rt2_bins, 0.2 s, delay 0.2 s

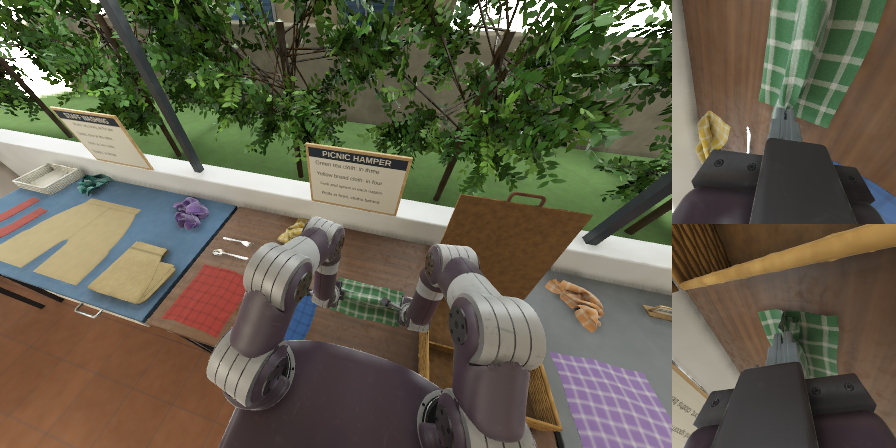R 422 -141 79, 51 5 -86, -86 2 -51, 2. L 419 119 78, 51 -9 -86, -86 -2 -51, 2. Base. Head 15 48. Camera 19 21 956, 64 17 -75, 26 -97 0

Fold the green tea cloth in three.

0 119 128 117 125 107 127 255 120 128 117 131 107 131 255 128 128 128 128 128
